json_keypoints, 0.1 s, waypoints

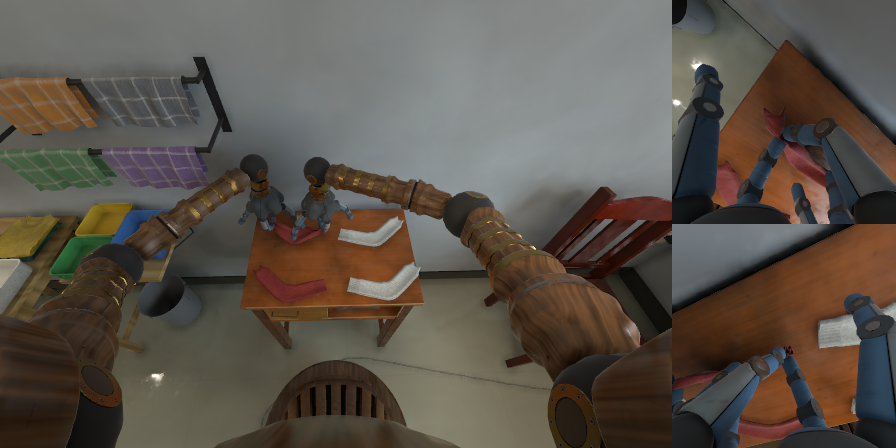R 673 46 46, 0 0 -100, -92 -40 0, 0, tips 0 -10 183, 115 0 177, 0 10 183, -115 0 177. L 692 241 41, 0 1 -100, 100 -7 0, 1, tips 0 11 175, 122 0 175, 0 -9 173, -116 0 177. Base. Head 0 54. Camera 103 -8 862, 58 0 -81, 0 -100 0
{"right": {"points": [672.9, 46.6, 165.9, 682.1, 50.3, 45.9, 663.8, 42.2, 45.9], "thumb": [0.0, -10.0, 183.3], "index": [114.8, 0.0, 176.8], "middle": [0.2, 9.5, 182.9], "ring": [-115.3, -0.1, 176.7]}, "left": {"points": [692.0, 239.3, 160.9, 701.9, 240.0, 40.8, 681.4, 241.5, 40.9], "thumb": [0.0, 11.2, 174.5], "index": [122.1, 0.0, 175.3], "middle": [-0.1, -9.1, 173.1], "ring": [-115.7, 0.3, 177.0]}, "base": [0.0, 0.0, 0.000], "head": [-0.002, 0.951]}

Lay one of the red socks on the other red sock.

{"right": {"points": [672.5, 44.7, 171.3, 681.3, 50.2, 51.3, 662.9, 42.2, 51.3], "thumb": [0.0, 11.8, 171.4], "index": [115.0, 0.0, 176.8], "middle": [0.2, -16.1, 167.9], "ring": [-116.1, -0.1, 176.4]}, "left": {"points": [689.7, 240.3, 165.4, 700.3, 239.9, 45.5, 679.6, 241.4, 45.4], "thumb": [0.0, 7.8, 172.4], "index": [127.1, 0.0, 172.0], "middle": [0.0, -3.6, 169.6], "ring": [-116.0, 0.1, 177.1]}, "base": [0.1, 0.1, 0.000]}
